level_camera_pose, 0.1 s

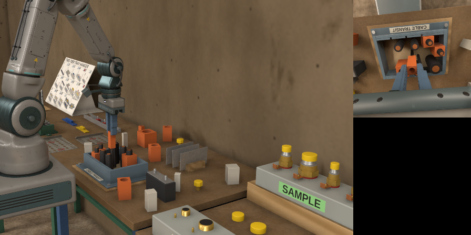R -221 471 1591, -1 100 0, -56 0 83, 19. Base. Camera 629, 0 26 97, 100 -1 0
R445618648499600500444500583019 B500500500

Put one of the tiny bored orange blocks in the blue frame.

R445619648499600500444500583000
